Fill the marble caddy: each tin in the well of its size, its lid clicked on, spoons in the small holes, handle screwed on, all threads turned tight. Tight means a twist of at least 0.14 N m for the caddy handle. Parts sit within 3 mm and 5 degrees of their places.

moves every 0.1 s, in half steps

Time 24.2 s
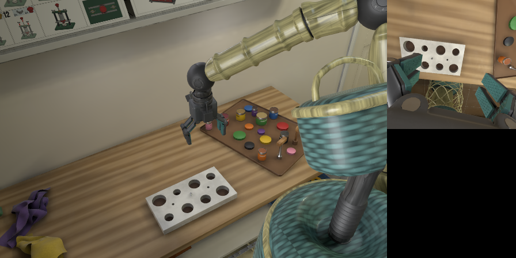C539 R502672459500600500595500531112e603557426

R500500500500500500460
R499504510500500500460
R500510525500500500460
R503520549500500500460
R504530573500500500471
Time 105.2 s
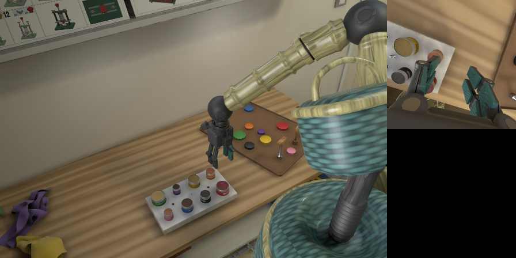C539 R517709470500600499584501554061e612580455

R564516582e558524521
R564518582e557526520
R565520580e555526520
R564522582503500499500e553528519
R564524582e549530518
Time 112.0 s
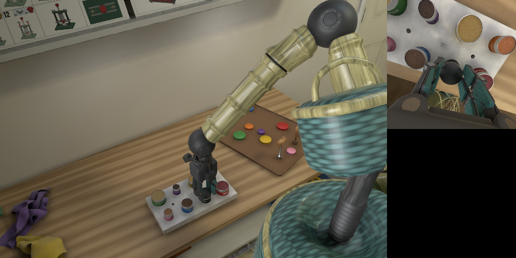C539 R499717435500600500584500554042e584575444

R500520500
R498518499
R500516500
R500516500e494510511
Re495510509
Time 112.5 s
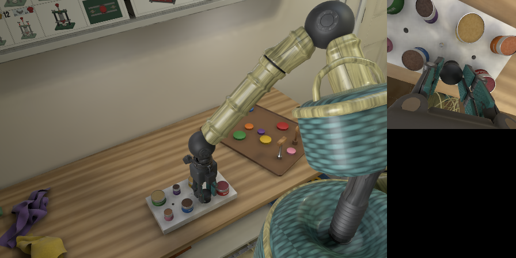C539 R499719435500600501584499554042e583576445

R500516500
hold
hold
R500510500
R500504500500500500515
R500502500
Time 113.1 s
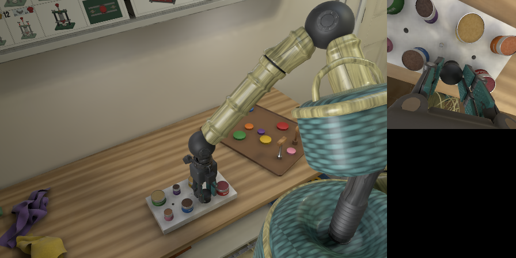C539 R499719435500600500584499554042e583576445

hold
hold
R500496500
R500480500
R501462503500500500517
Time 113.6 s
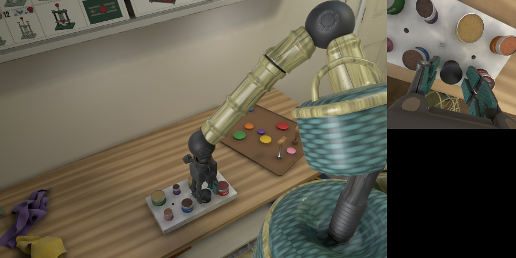C539 R499717436500600501584499554057e584575445

R510452522
R521454547
R533468574498498499500e572510531
R540484591498496499500e575522541
R544496598e567526538
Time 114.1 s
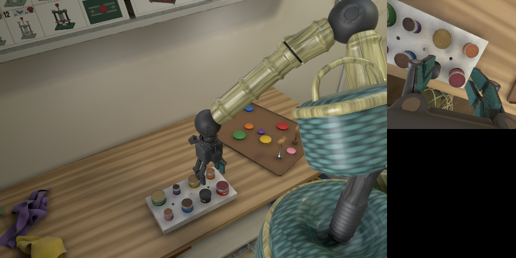C539 R506707451500600500583500556074e601576450

R545502596502498501500e560526534
R542506598502496501500e553528532
R542510598e547530530
R544512598501496498500e545532529
R543514596503496499500e543534529
